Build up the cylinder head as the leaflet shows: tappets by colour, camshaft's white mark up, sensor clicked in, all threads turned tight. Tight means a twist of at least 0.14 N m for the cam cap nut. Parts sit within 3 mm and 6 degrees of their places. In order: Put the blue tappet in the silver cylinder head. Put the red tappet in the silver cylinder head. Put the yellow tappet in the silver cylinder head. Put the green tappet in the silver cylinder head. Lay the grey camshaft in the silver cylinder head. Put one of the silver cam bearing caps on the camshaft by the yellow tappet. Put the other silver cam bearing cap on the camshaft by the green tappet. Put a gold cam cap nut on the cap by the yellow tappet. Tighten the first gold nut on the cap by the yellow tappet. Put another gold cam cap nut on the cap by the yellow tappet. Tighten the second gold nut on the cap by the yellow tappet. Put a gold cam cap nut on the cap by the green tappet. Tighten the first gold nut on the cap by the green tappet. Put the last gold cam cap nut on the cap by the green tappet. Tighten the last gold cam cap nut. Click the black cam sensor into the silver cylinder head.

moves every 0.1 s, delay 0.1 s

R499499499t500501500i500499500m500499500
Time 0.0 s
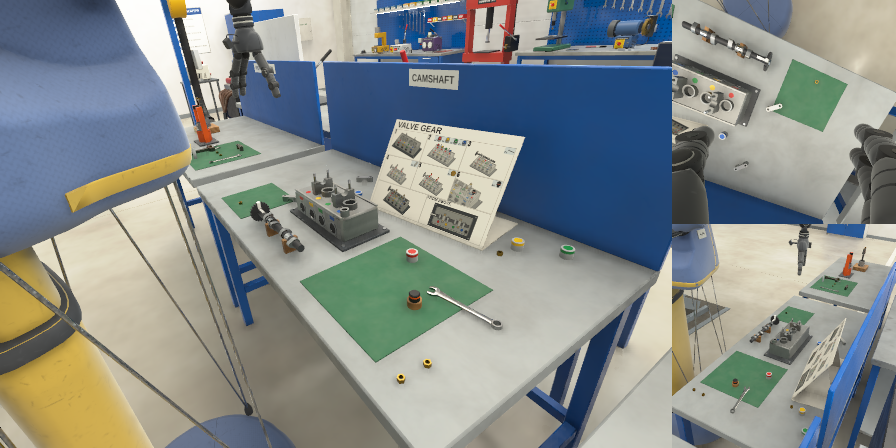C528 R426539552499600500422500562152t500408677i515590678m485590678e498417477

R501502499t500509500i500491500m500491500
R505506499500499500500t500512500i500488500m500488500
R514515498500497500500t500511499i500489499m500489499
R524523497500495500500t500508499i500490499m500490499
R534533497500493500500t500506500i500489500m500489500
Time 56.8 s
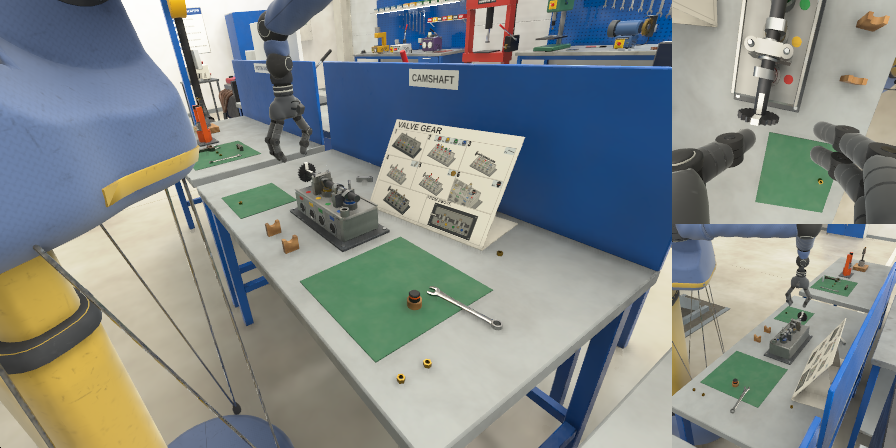C528 R450586537498600499424498435065t500455676i515543678m485543678e527453478

R534500533500512499500
R544501542500517499500e502506499
R549504547501522499500e499509502
R553511547501525499500e499517503
R553519543501527499500e497525505
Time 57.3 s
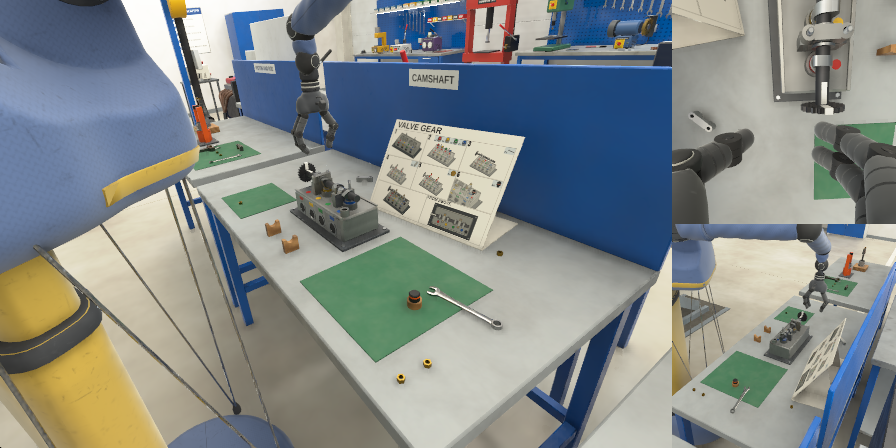C528 R474589560498600498407498464067t500454676i515544678m485544678e528458478

R554527541501528498500e493531509
R553533538501527498500
R550536536502525498500
R548538534502523498500
R539538528502518498500e475537518
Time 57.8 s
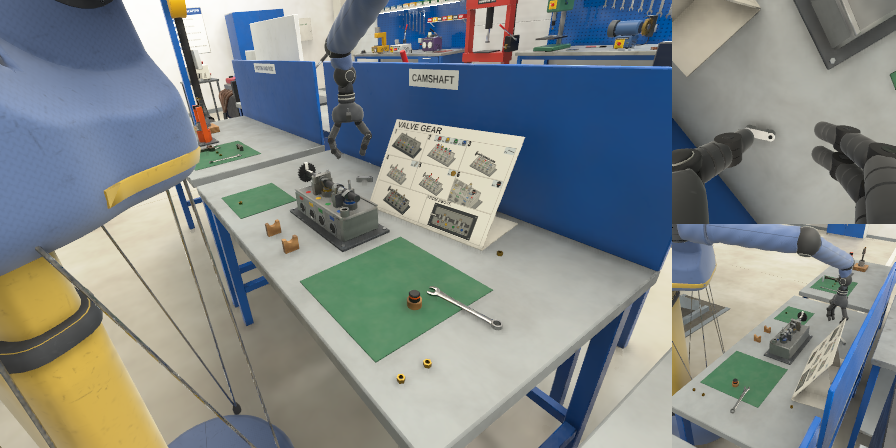C528 R499605579498600498400499507067t500454676i515544678m485544678e524471482

R528537521502513498500
R514528511502507498500
R504520503
R498509500
R498503499
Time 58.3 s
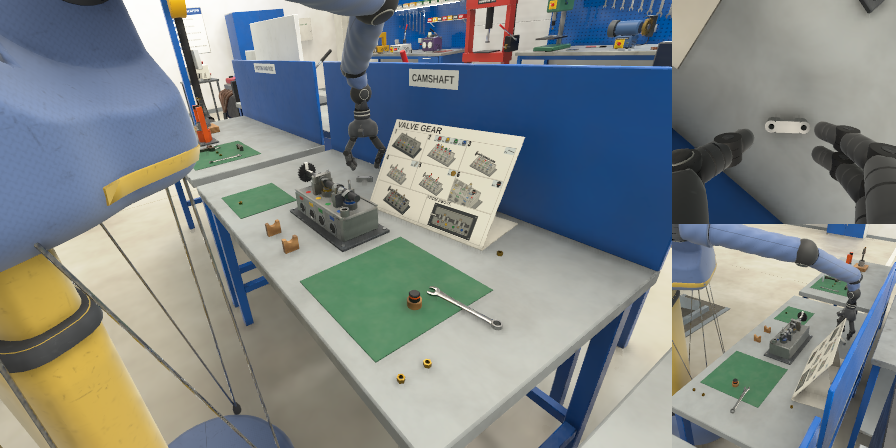C528 R510621586499600500403499524067t500454676i515544678m485544678e515486487

hold
hold
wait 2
R498498500
hold
hold
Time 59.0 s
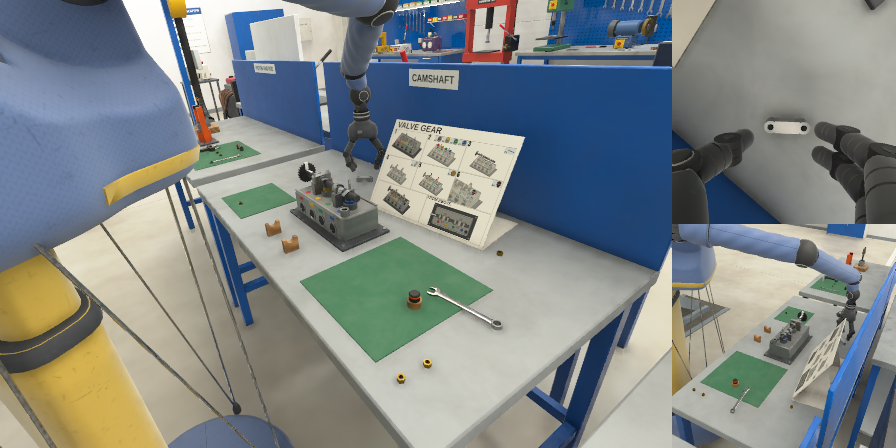C528 R510621587500600500403500524067t500454676i515544678m485544678e514486487

R498498499
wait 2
R498505499
R498512498
R497520498
R498523499t500504500i500496500m500496500
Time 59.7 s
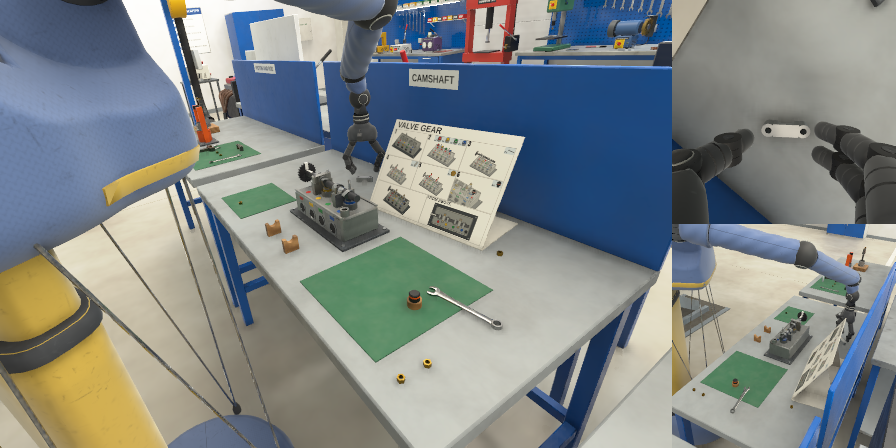C528 R509625587500600500403500524067t500454676i515544678m485544678e514488488

R498520498t500505500i500495500m500495500
R499511499t500505500i500495500
R499505499t500505500i500495500m500495500
Rt500505500i500495500m500495500
Rt500499500i500499500m500500501
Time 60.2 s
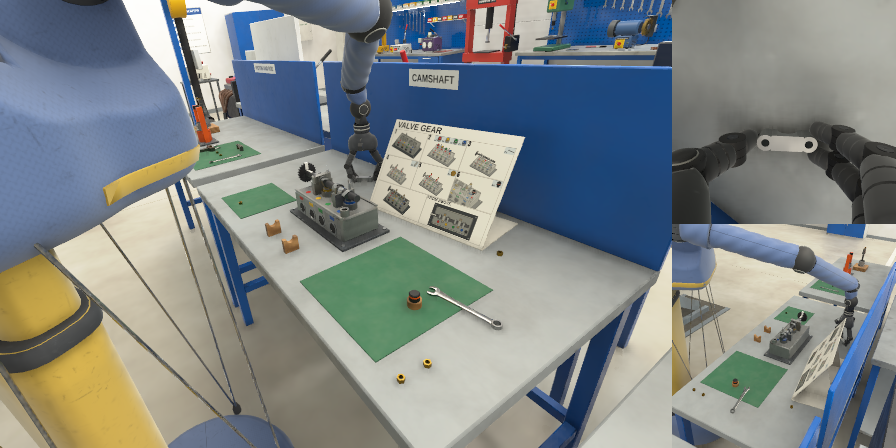C528 R509633586500600500403500524055t500460677i515538678m485539678e510495489

R498498499500499500500t500505499i500496499m500497499
Rt500512497i500492498m500492498
Rt500517496i500489497m500488497
Ri500489498m500489498
Rt500516497i500488498m500487498
R499497499
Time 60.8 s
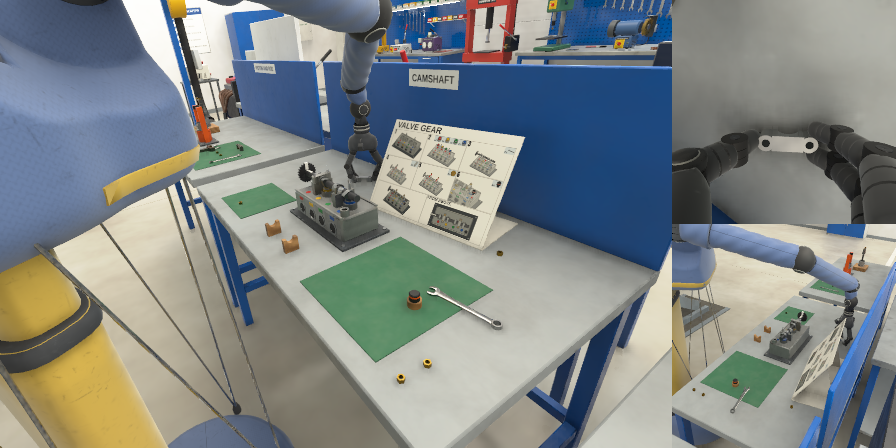C528 R509633586500600500403500523052t500462676i515536677m485537678e510495489

R499491499
R498482497
R496472486500497500500
R492465473500494500500e531471483
R490462460500491500500e539467474
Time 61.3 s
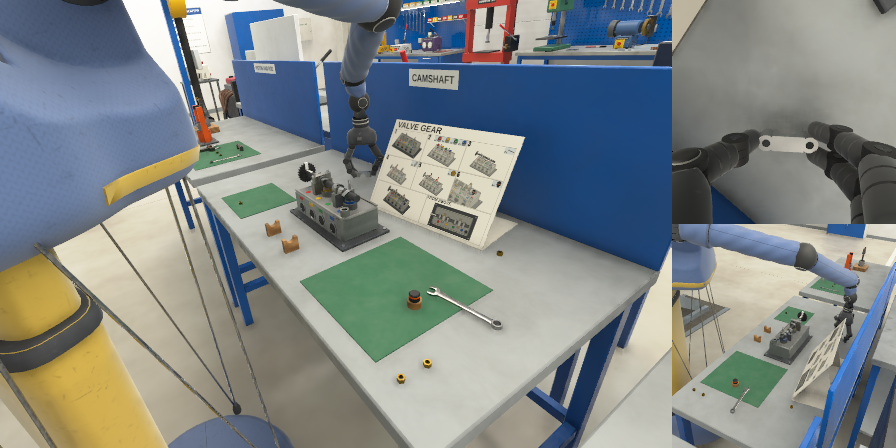C528 R508624583500600500402500520051t500463676i515536678m485538678e516490486

R486463450499489501500e540468468
R484464443499487501500e540470463
R483464439499485501500e537468461
R483463436499482501500
R483463435499481501500
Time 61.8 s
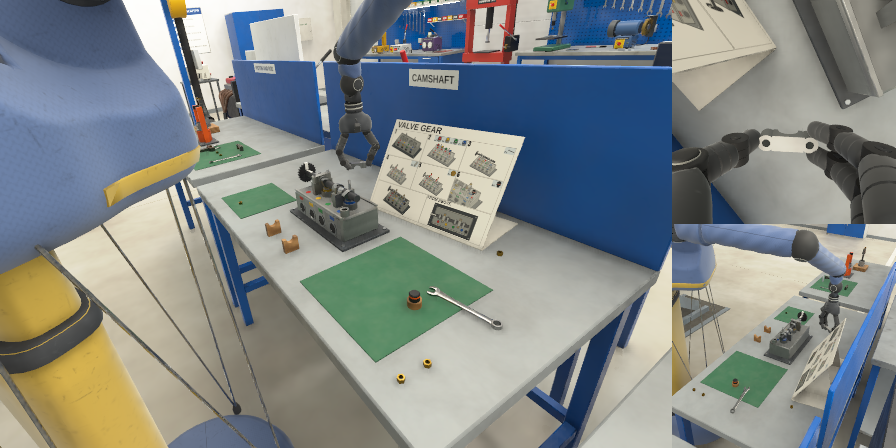C528 R502605555500600502400500497051t500463676i515536678m485538678e539471468

R483466434499482501500e529474458
R484466433499482501500e526474458
R483470432498482501500e524478458
R482472431499483501500e520481460
R482481432499485500500e518488462
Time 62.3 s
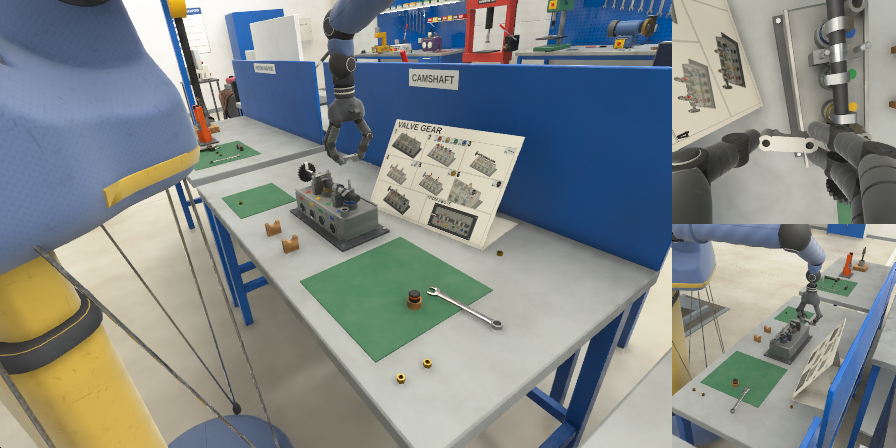C528 R494588520500600503407500464051t500463676i515536678m485538678e554455445

R483487437499488500500e515493466
R486498448498491501500
R490508465498494501500
R494515481
R496517492499498500500
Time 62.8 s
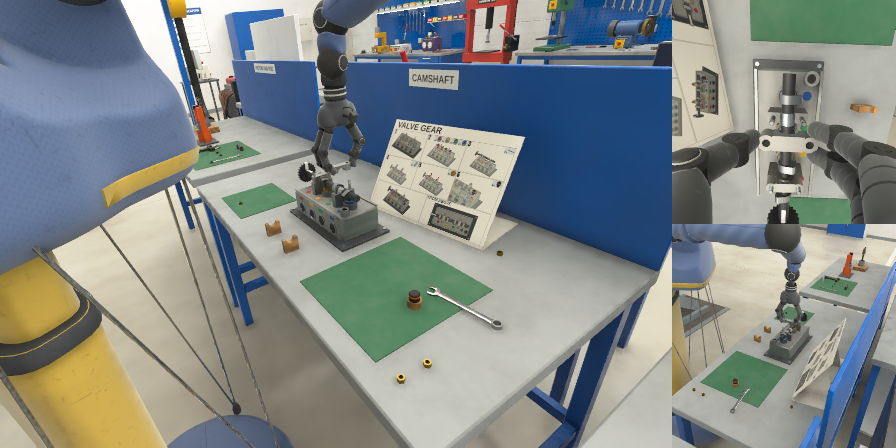C528 R489588493499600502414500449051t500463676i515536678m485538678e562454429

R498511498
hold
hold
hold
hold
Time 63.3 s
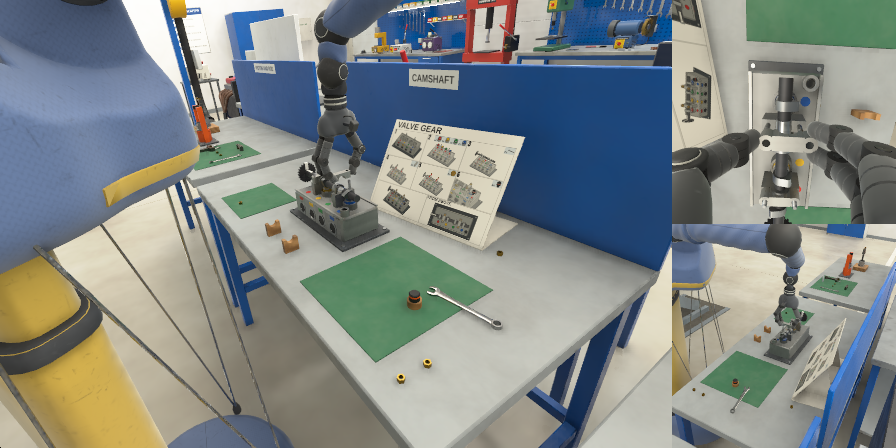C528 R488591493499600502415500448051t500463676i515536678m485538678e562456429

R501504501
R502509502499499501500
R501511501
R500511500e502506498
R499511499e500505501
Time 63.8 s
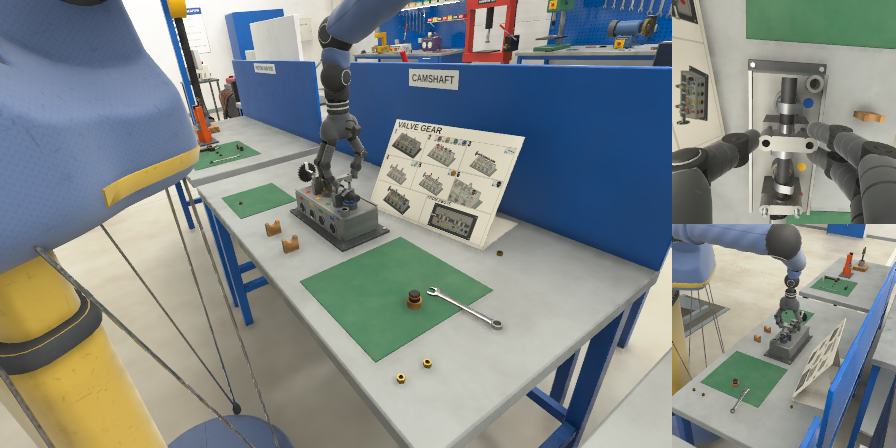C528 R489596493498600501415498447051t500463676i515535678m485538678e562459430

R498510499
R498510499
R498509500
hold
R499500499
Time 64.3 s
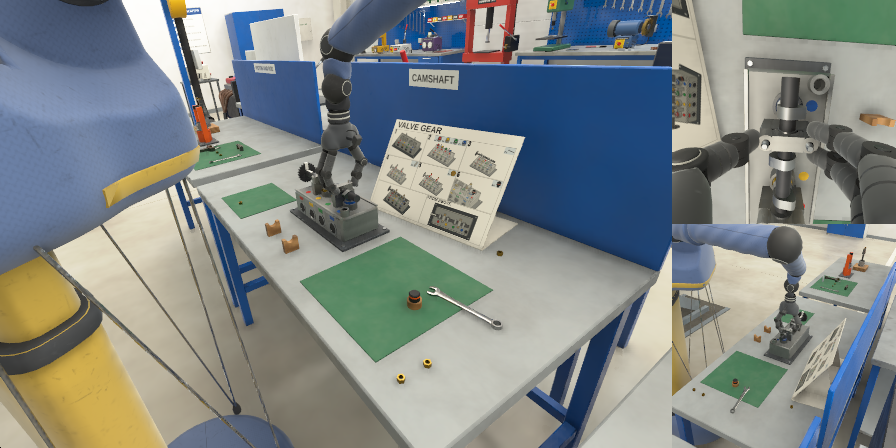C528 R489601494498600501415499447051t500463676i515535678m485538678e562462431

R499499499
hold
Rt500511498i500493499m500490498
Rt500504499i500497499m500496499
Rt500499500i500501500m500501500
Rt500498500i500502500m500502500
Rt500497500i500503500m500503500
Rt500496500i500504500m500504500
hold
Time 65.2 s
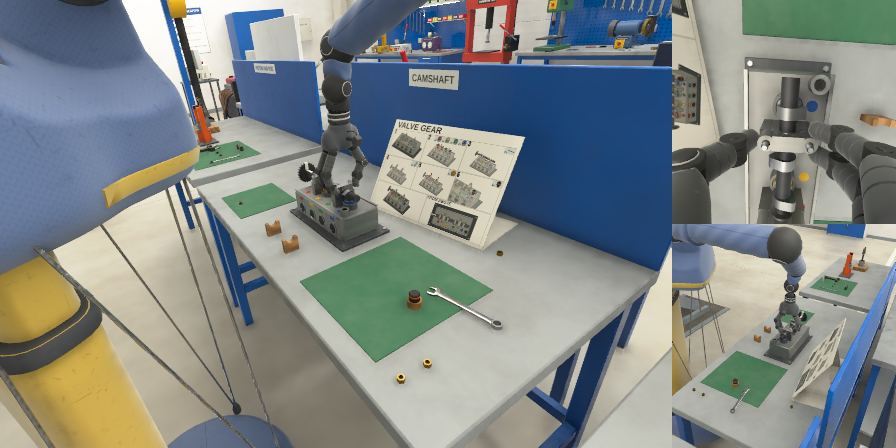C528 R489601493498600501415499447057t500459676i515538678m485541678e562462431

Ri500503500m500501500
hold
R498493499
R498487499
R499479500
R499475500
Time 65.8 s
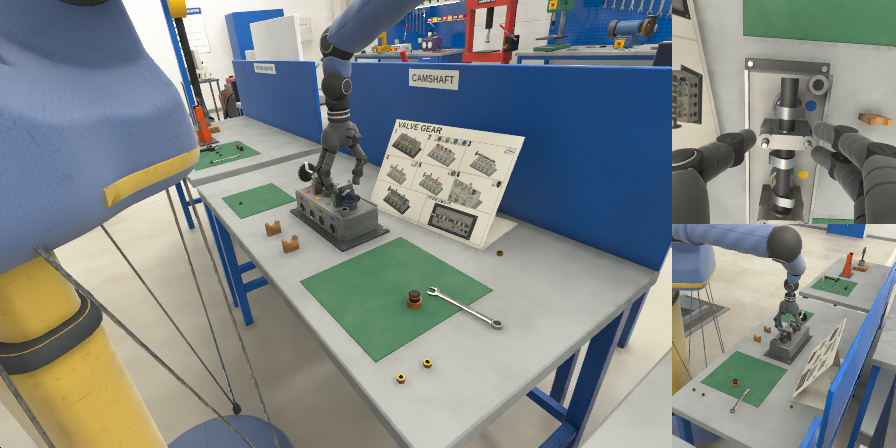C528 R489599493498600501415499447062t500457676i515541678m485543678e562461431

R498477500
R498484499
R499491500
R499496501500500500500
hold
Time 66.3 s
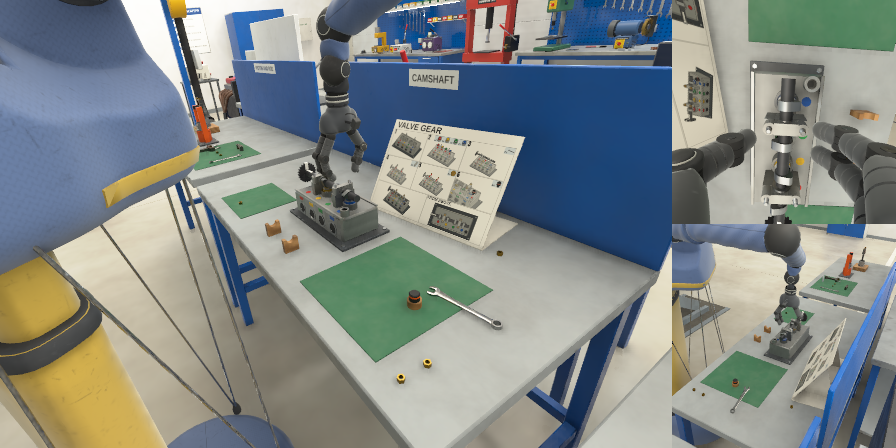C528 R489589493498600501415499447062t500457676i515541678m485543678e563455428

hold
Rt500499500
Rt500492502i500508502m500506502
Rt500477505i500523505m500521504
Rt500466503i500533503m500537502
Rt500465499i500539498m500537498
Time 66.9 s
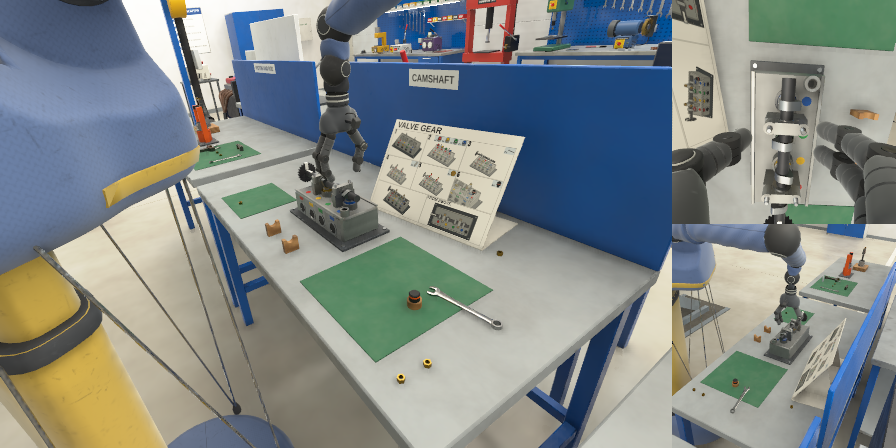C528 R489589493498600501415499447082t500447679i515551681m485551681e563455428

Rt500477497i500527496m500525496
Rt500485496m500513497
Rt500492497
Rt500497498
R499498499t500504500i500496500m500496500
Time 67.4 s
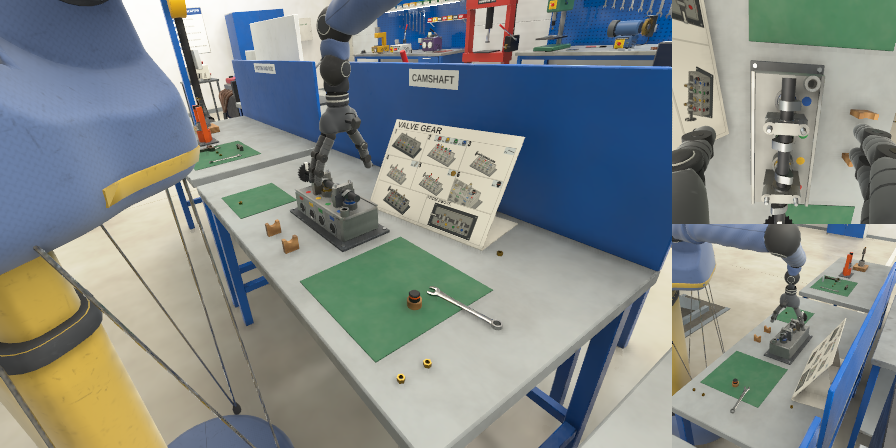C528 R489590493498600501415499447152t500408677i515590679m485590678e563455428

R503498495t500512500i500489500m500488500e503498492
R509498490t500512500e506498484
R519497481t500510499i500491499m500490499e511499469
R530497471t500507499i500490499m500490499e516500452
R540498463t500506500i500490500m500489500e517500440
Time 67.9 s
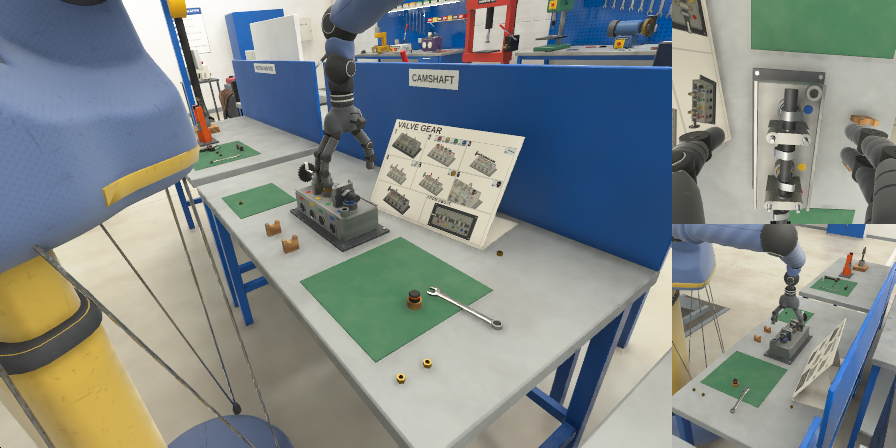C528 R494589489498600501415499447133t500422677i515578679m485578678e565454422

R547500457t500506500i500489500m500488500
R550504456500499499500t500507500i500489500m500488500
R552507458t500507500i500489500m500488500e509509429
R553510460499500499500t500508500i500489500m500488500e505509434
R553512461499500499500t500508500i500489500m500488500e502511436
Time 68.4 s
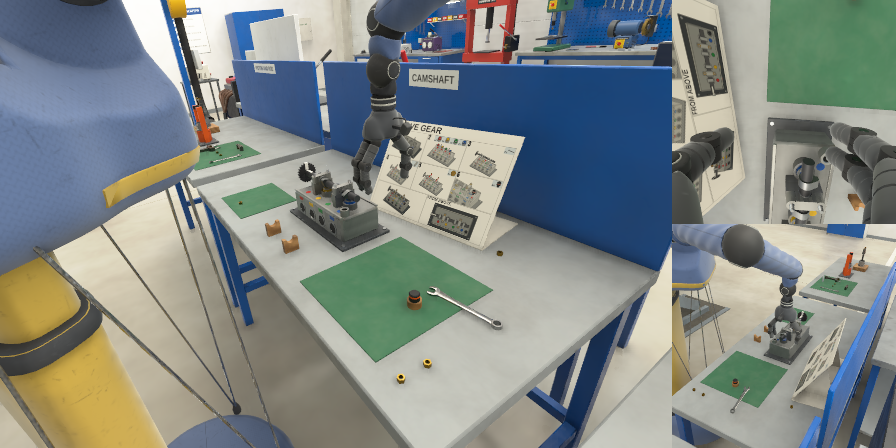C528 R523591467498600501416499446102t500433677i515559678m485557678e574457380

R553514461t500509500i500489499m500488495e499511440
R553515463t500509500i500488493m500488490e496511448
R554518464499499498500t500509500i500488488m500487483e496512453
R554519467t500509500i500487484m500489487e495512460
R555521470t500511493i500489489m500490493e495509470
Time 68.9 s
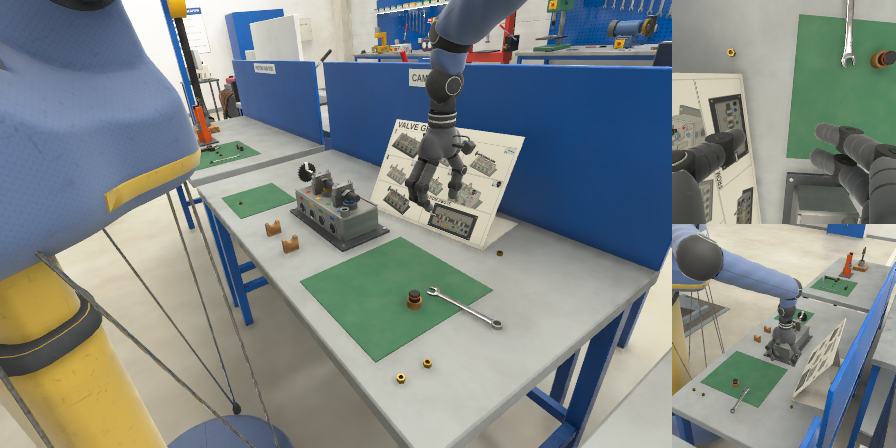C528 R552600447498600500416499445067t500447677i515539669m485536664e573463352

R555525475t500512488i500490494m500490498e497512479
R550526485t500512484i500491498m500488499e499509494
R543529494t500511489i500489500m500495500e502506511
R530531505t500509494i500495500m500495500e505508524
R519530511500499498500t500507498i500495500
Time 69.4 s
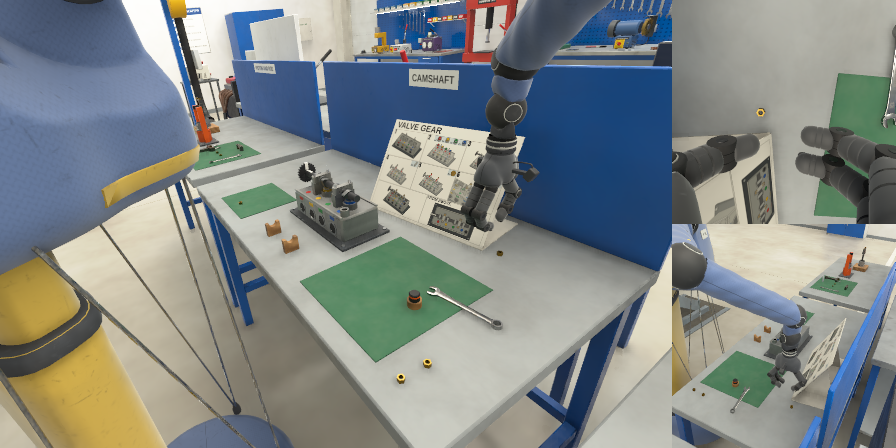C528 R577614439498600500416499445036t500465661i515524660m485522660e572466349

R507524509t500505500e503512522
R501517504t500504500e501515509
R498507501t500507500e500511502
R498501500
Rt500502499i500499499m500499499
